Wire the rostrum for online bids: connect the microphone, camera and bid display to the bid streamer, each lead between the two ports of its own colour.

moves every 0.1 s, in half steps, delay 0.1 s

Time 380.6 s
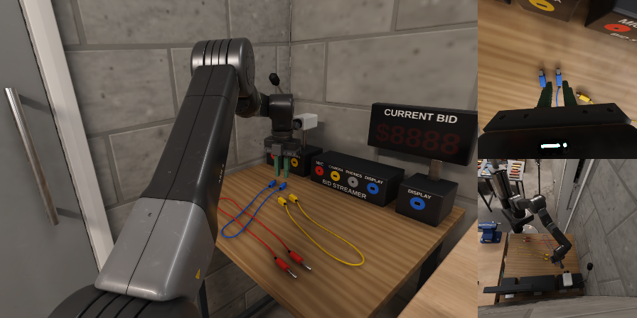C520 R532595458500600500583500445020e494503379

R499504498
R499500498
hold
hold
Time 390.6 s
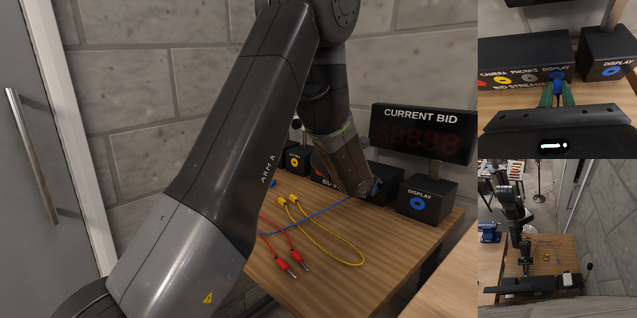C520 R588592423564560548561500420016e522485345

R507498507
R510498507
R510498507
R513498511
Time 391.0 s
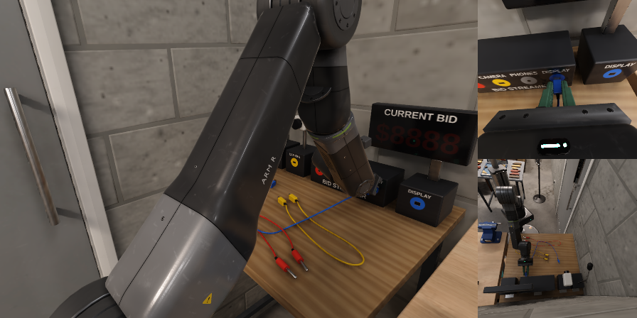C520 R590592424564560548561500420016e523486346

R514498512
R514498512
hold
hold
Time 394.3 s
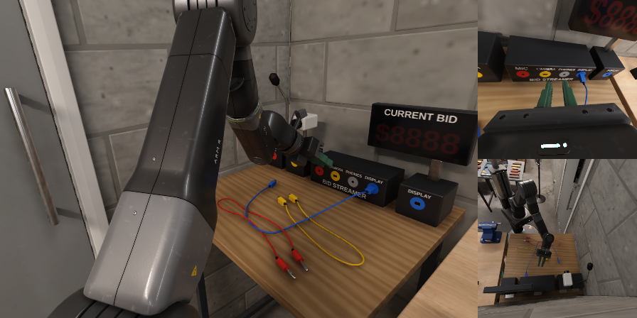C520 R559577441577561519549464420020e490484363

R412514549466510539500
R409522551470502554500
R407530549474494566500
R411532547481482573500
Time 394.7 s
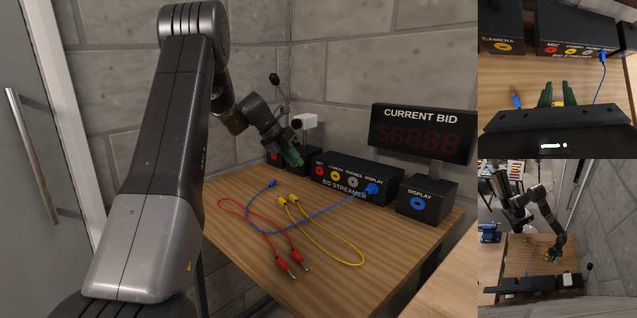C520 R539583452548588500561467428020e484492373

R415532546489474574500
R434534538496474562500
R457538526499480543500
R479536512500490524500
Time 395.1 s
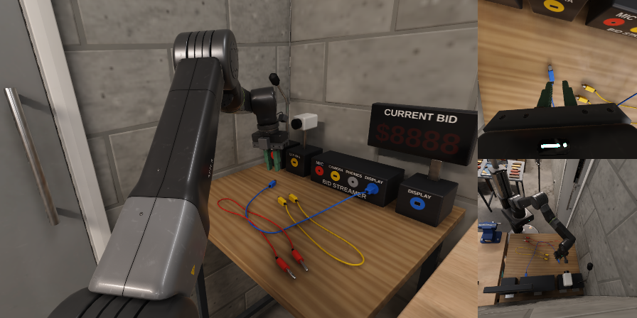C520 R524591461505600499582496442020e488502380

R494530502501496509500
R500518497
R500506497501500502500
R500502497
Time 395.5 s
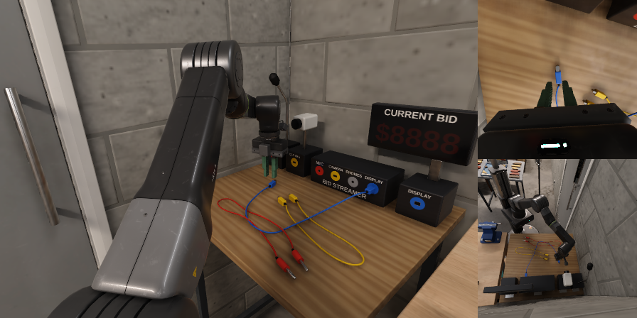C520 R523595461500600500583500444020e489504381

hold
hold
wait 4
R508506497509500513500
R515514497519502526500
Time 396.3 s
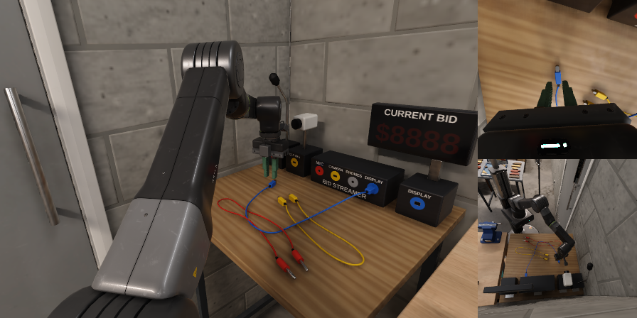C520 R523596461498600501583502444020e490503380

R518518497520502528500
R508522501515500521500
R501526502508500511500
R499524498
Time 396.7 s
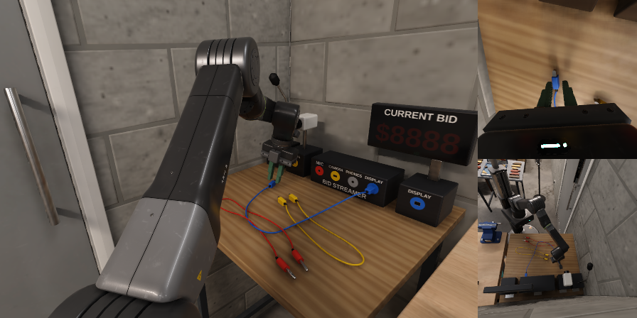C520 R526601461481597513580523445020e497504379

R494514499
R490514503
R486514505
R486516505
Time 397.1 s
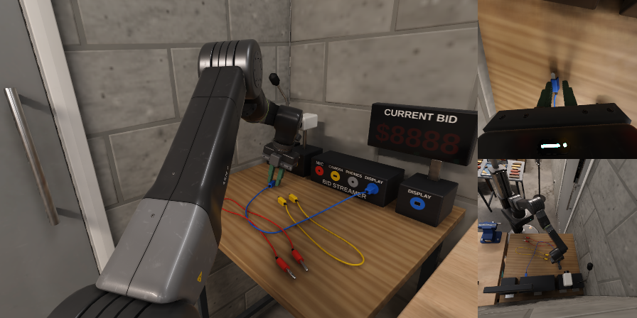C520 R525602462480597515580525445020e497505379

R490514503
R494510499
R494498502495500494500
R492500503491500487500
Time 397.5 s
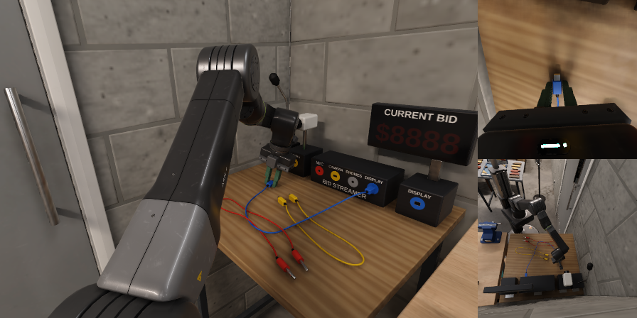C520 R523604463480597514580524445020e496506380

R492498503489500481500
R492496503486500478500
R494498502486500481500
R496500501491500484500
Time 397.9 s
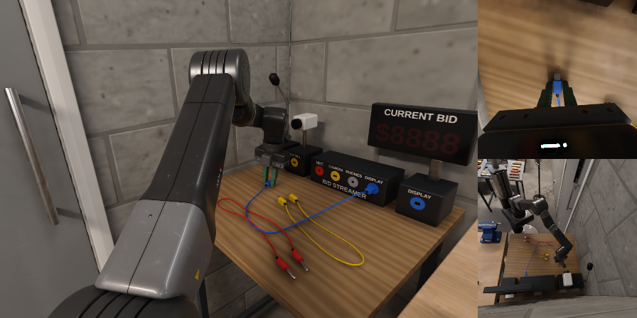C520 R521604464495600504582507444020e490509384

R499498498507500483500
R500496500525500477500
R502494499537500473500
R503494500542502470500
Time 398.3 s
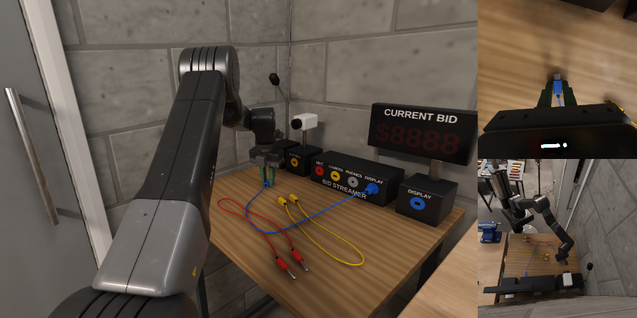C520 R521604465510599514582500443020e485500379

R504494502544502468500
R502494503541500471496
R500494500530498481500
R496498501519498489500
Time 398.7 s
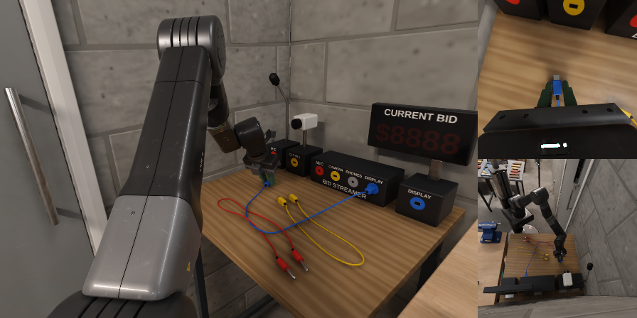C520 R522603465530586542582499443018e481493374

R497500500
R499502498504500499500
R500504497
R500508497500500500500
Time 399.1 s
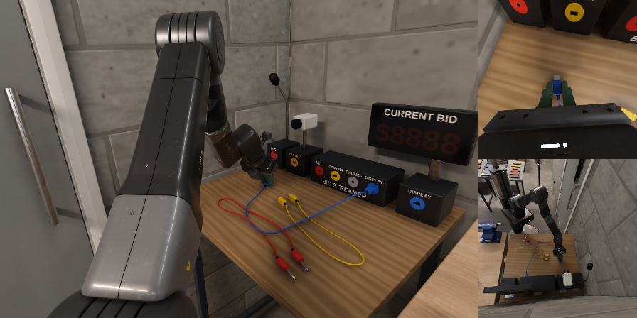C520 R521603466533582547582500443017e482493374

R500512497
R502512499
hold
R502508499500500500492
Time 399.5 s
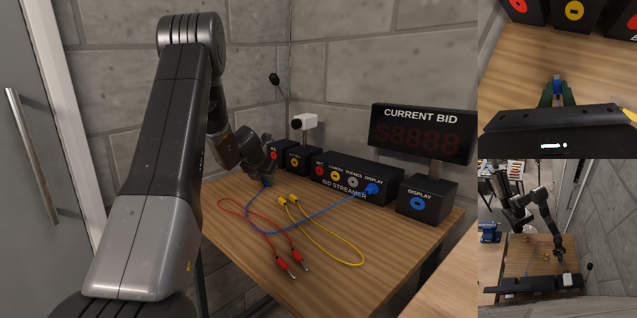C520 R521604466533582547582500443017e482493374

R502506499500500500492
R502506499498500501492
hold
hold
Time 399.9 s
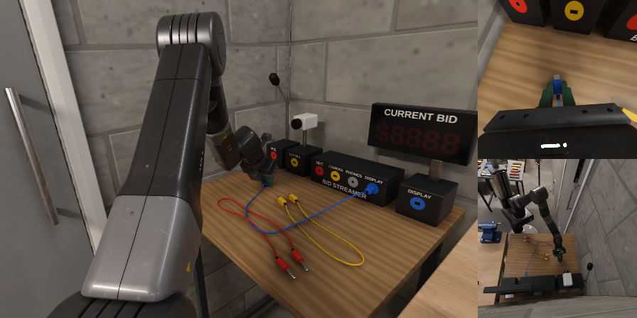C520 R521604465533582547582500443016e482493374

hold
hold
R500492497
R502478496
R509456491
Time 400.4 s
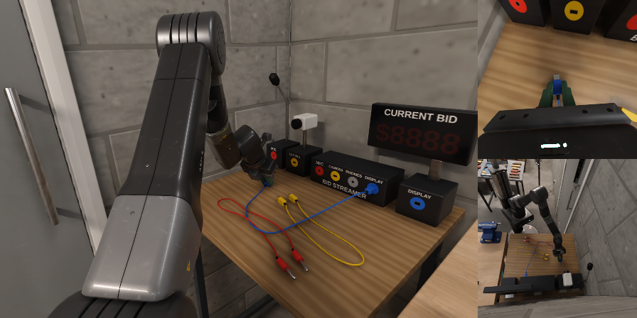C520 R522602465533582547582500443016e482492373

R516444481
R536448462498504501500
R557458442
R572466429498506501500
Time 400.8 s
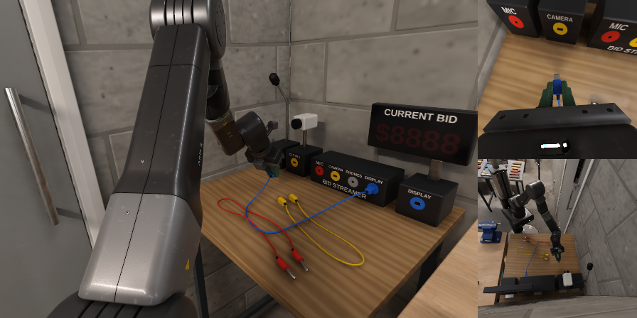C520 R529591458533582546581500442016e484484365

R580470420498508501500
R584476418500508500500
R584482418500508500500
R585486416500510500500
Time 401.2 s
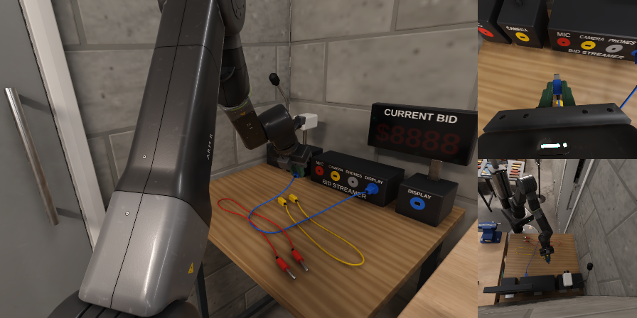C520 R545587442535583544578501438016e490479357

R584490415499510498500
R584492415499510498500
R584496415500512500500
R585500416500512500500
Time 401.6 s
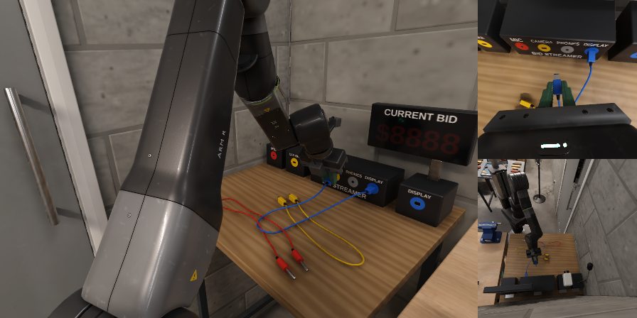C520 R567585421538583541573501431016e499474346

R585504416499512498500
R585510416500514497500
R582512419500514497500
R578514427500512497500
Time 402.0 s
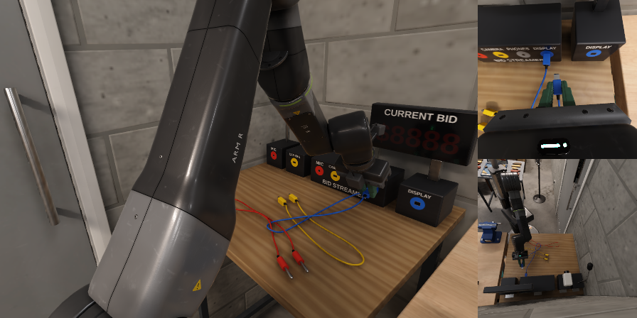C520 R585587403543582538566500425016e508475341

R573514437499510498500
R563516464499508498500
R549516489
R532512504502502499500
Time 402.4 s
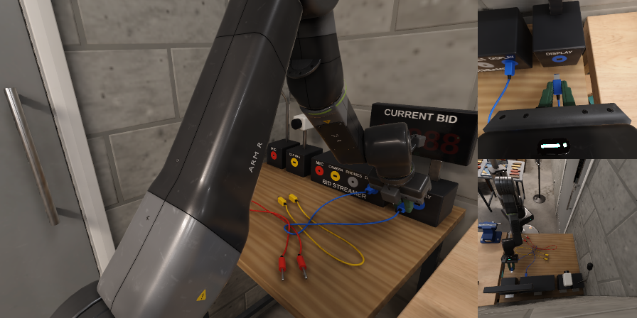C520 R599591395545582535561500421016e515477340

R519508509
R507504507
R502500503
hold
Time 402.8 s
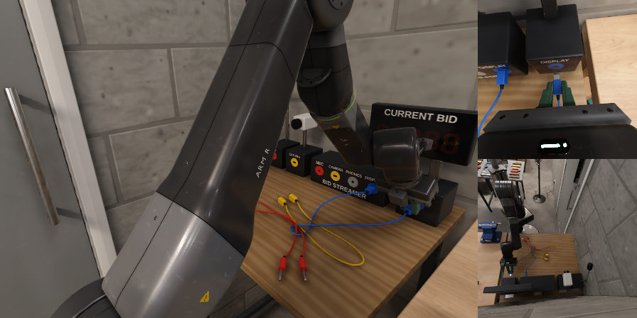C520 R603593397546582535561500421016e519481342

hold
hold
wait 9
R496498498
hold
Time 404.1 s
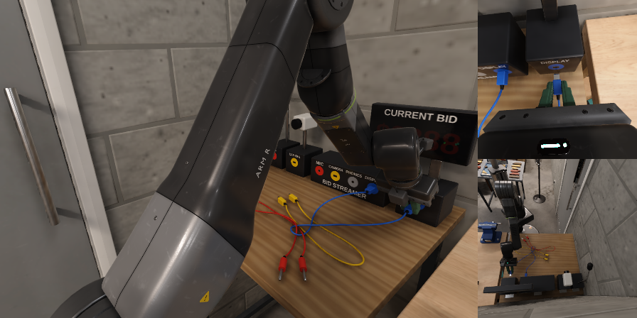C520 R603593397546582535561500421016e519481342

hold
R497496500
hold
R500496500
R504498502
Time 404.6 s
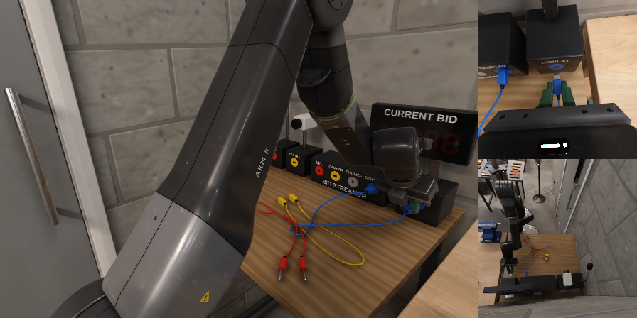C520 R603593397546582535561500421016e519481342

R506498505
R506498505
R506496505
R506498505
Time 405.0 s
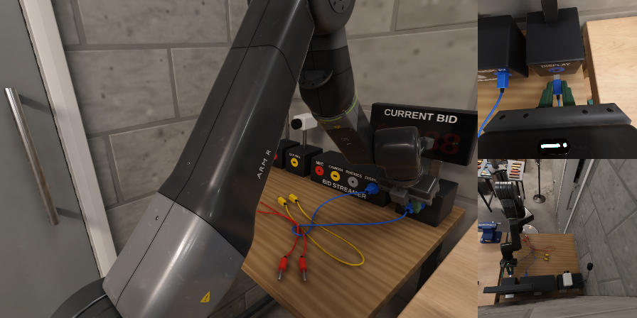C520 R604593398546582535561500421016e520481342

R506498505
R506498505
R506498505
R506498505
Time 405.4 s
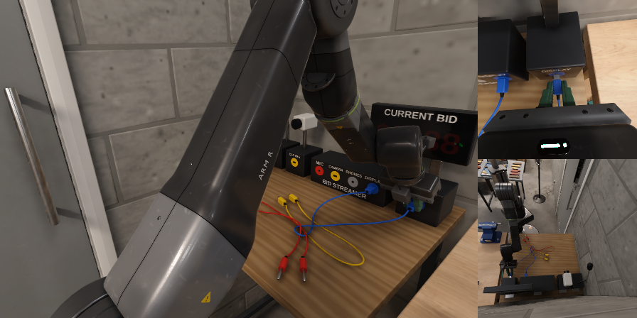C520 R606593400546582535561500421016e521483343

R507496507
R509496509
R509496509
R510496510
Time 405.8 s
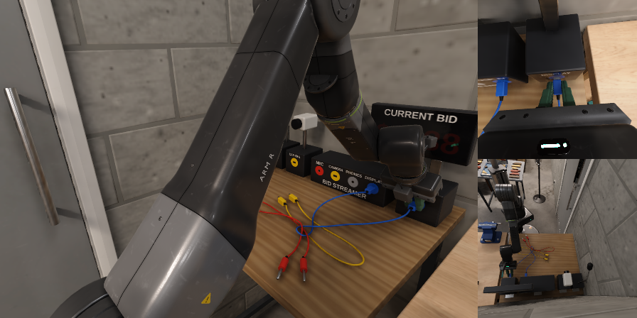C520 R607593400545582535561500421016e522484344

R514496512
R515498514502500496500
R513498511
hold
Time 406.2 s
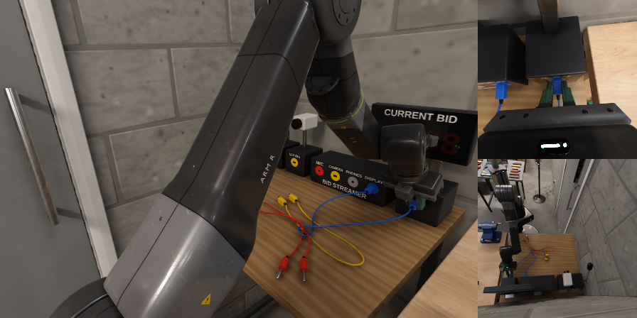C520 R608593401545583534561500420016e522485345

R507496507
R504496505
R500496503
R497496500
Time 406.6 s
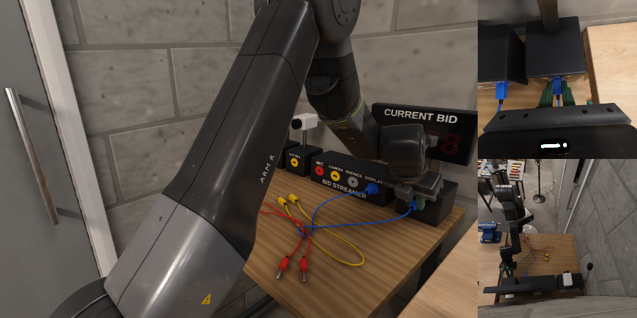C520 R608593401545582534561500420016e522484344

R496496498
hold
R496496498
hold
hold
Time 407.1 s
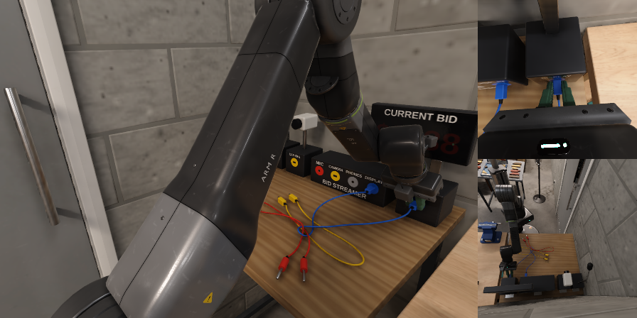C520 R608593401546582535561500420016e522484344

R496496498500500500511
R497496500
hold
hold
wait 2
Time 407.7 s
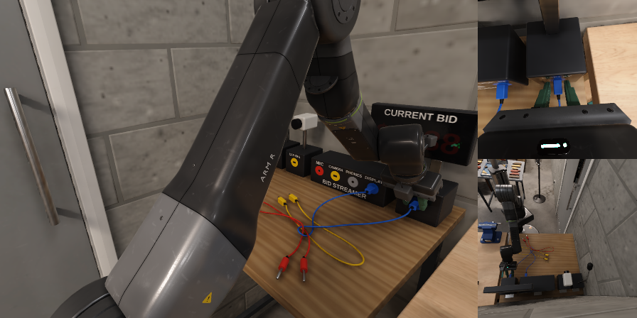C520 R608593401546582535561500420027e522484344

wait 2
R495490496
R491482494
R486470491501502502500
R480464490502506503493
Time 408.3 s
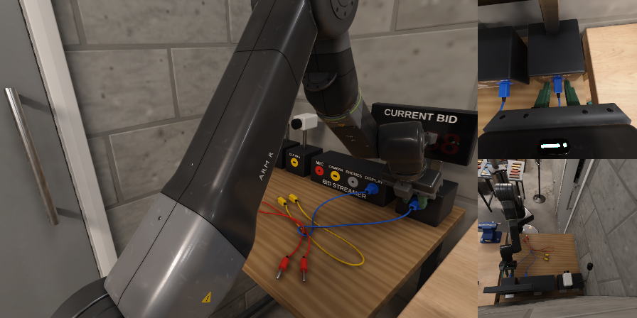C520 R607589400546582535560500420027e520481342

R472468495510520510500
R466476505518538522500
R461486514525558531500
R454494521532574538500
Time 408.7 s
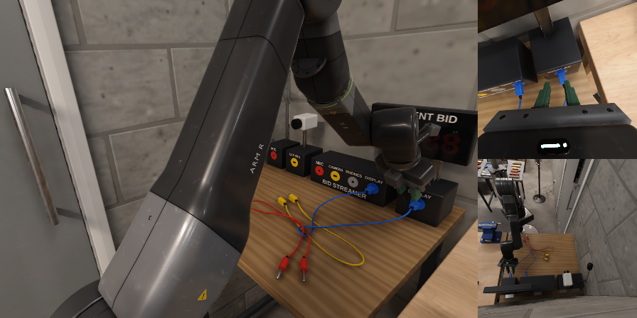C520 R600584401543584533534519408020e515478341

R450500523535582541500
R449502525533588543500
R450500526530590542500
R450500526530590542500
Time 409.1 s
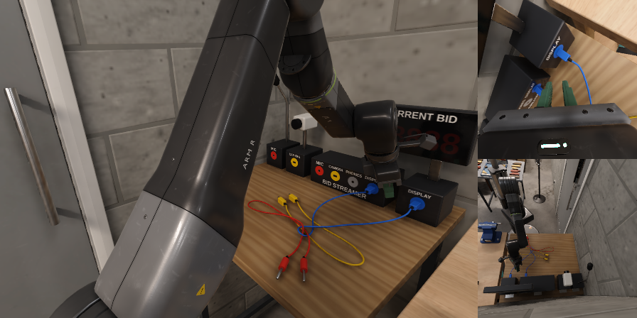C520 R590585407535589529463541417020e511477344

R449502525528592542500
R450502523524594540500
R449502525521594536500
R449502525520596535500
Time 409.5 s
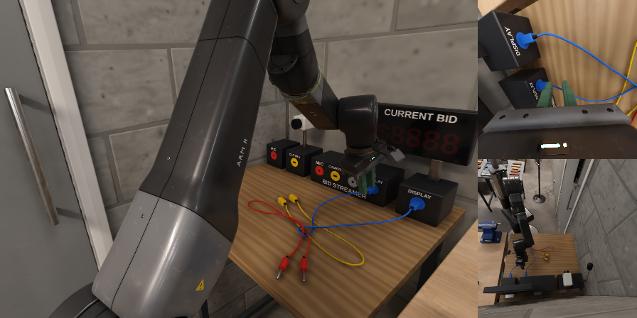C520 R579585413527593524410533473020e507478347

R450500526519596533500
R451502525516596533500
R450502523515598531500
R450500523514598529500
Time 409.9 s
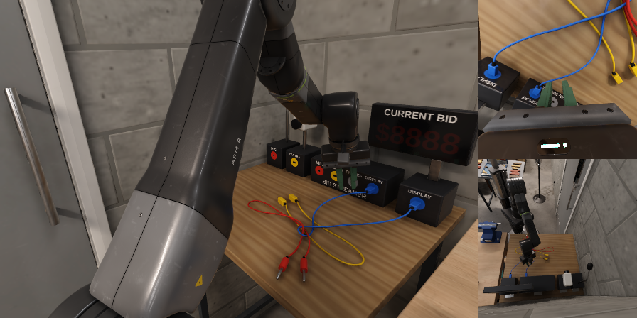C520 R568586419519596518412509546020e504479351

R450500523510598527500
R450500526509600526500
R451502525506600523500
R450500523504600522500
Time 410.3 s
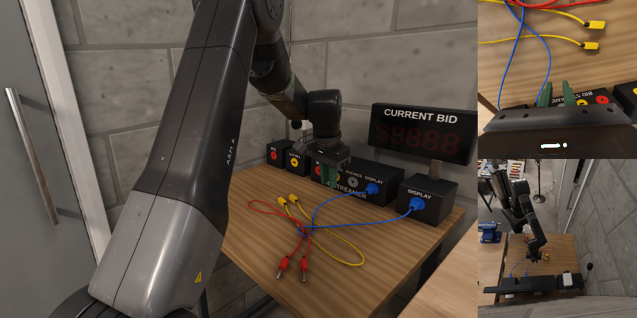C520 R557587425513598513468492594020e501481355

R450500523502600520500
R450500523501600519500
R451502525500600517500
R451502525498600514500
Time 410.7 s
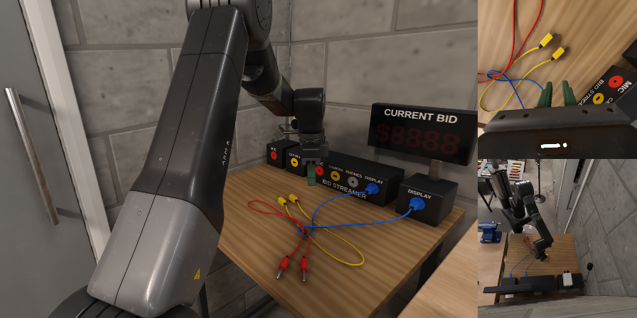C520 R547587430505600506544492590020e498483360

R455504523497596512500
R460508519497586510500
R469520512496562505500
R480528510497538502500
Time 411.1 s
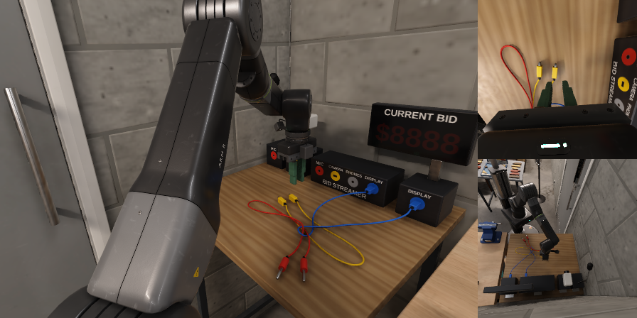C520 R538590435501600501588499547020e496487364

R490530503498520501500
R497524500
R499514498
R499506498501500502500
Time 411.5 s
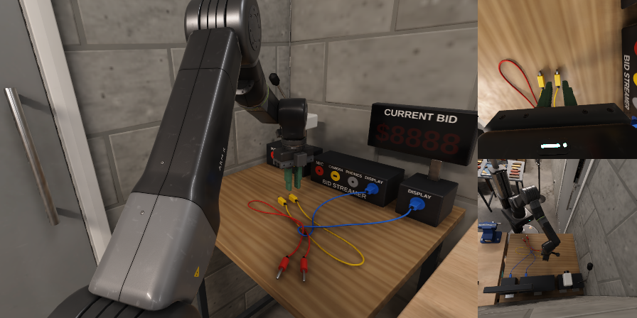C520 R537595436501600500592500539020e496489367

hold
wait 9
R500498497
hold
hold
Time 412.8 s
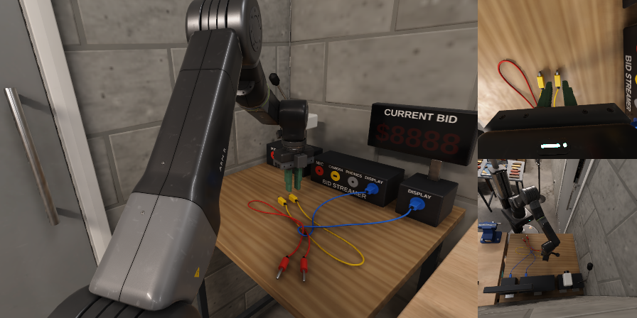C520 R537595435500600500592500539020e496489367

hold
R494506495507502483500
R490516493512502469500
R488520494512502469500
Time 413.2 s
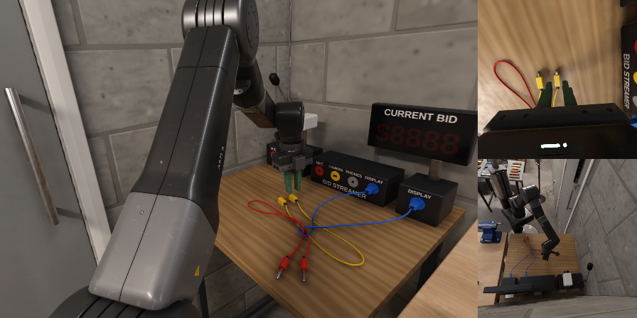C520 R536597435511599505592488538020e492486365

R496524498510502476500
R499524498505500486500
R499522498
R504514499502500499500
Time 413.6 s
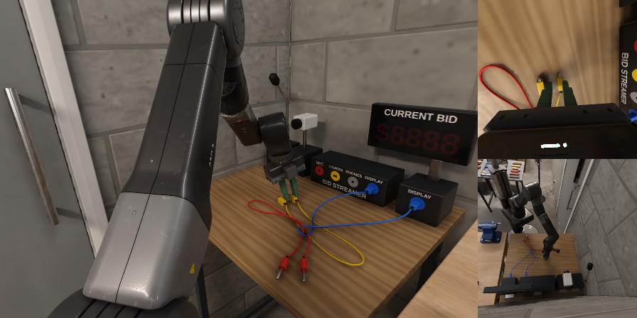C520 R536602435523597509590476537020e490486366

R508514501
R511514502
R511516502
R508516501
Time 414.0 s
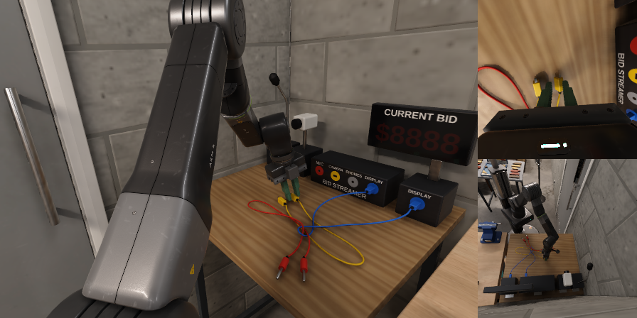C520 R538602436524597510590474536021e491487367

R504514499498500504500
R506502501497500510500
R508500501494500516500
R508500501492500520500
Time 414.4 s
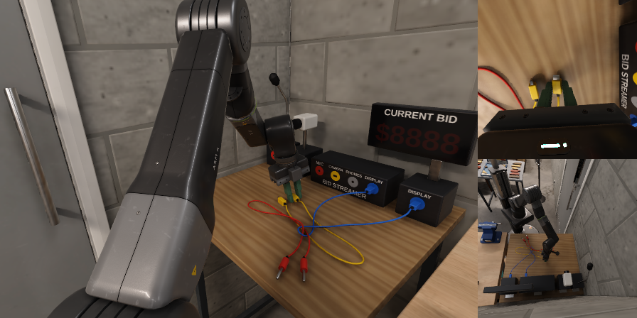C520 R540604436517598507591482537020e493490368

R506498501492500523500
R504496499491500521500
R504498499496500518500
R501498502514500517500
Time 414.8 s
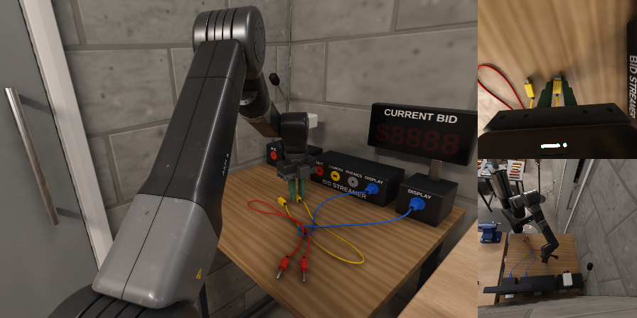C520 R541604437501600502593498537020e499494370

R498496501536500519500
R497492500554498523500
R497492500562498524500
R498492501563500526500
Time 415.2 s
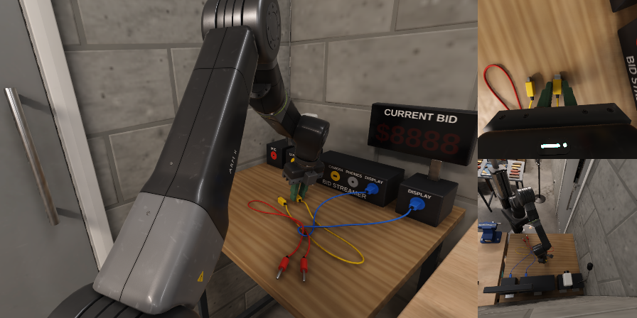C520 R540603437485592536592500538020e505487361

R498494504560502526496
R500494503552502521500
R498494501543500516500
R498496501527498510500
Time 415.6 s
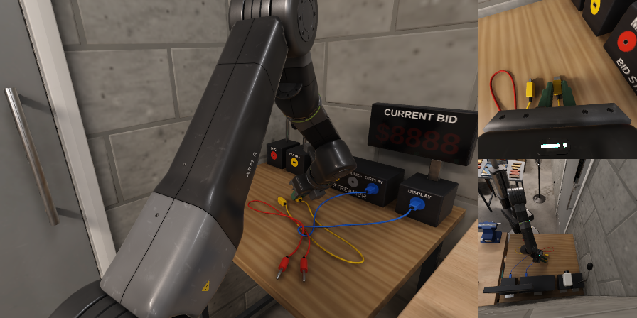C520 R540602438473568569593499537017e516488355

R497500500
R497506500
R497510500
R497512500
